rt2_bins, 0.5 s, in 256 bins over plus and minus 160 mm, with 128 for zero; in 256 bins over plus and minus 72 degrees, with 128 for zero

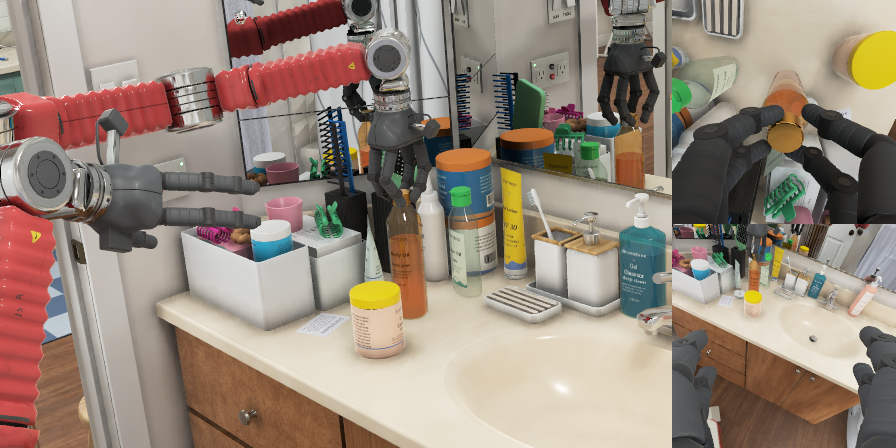R 415 -64 1210, 43 79 -44, 90 -36 24, 126, tips 18 -74 147, 18 74 147, -18 74 147, -18 -74 147. L 578 559 1023, 1 2 -100, -63 -77 -2, 14, tips 20 22 145, 18 -8 145, -18 -19 146, -18 8 145. Camera 753 -1166 1568, -16 93 -32, 99 13 -10

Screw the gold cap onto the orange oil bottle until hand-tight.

0 128 128 128 128 128 128 0 128 128 128 128 128 128 128 128 128 128 128 128 128 128 128 128 128 128 228 128 128 128 128 122 131 128 129 128 128 134 131
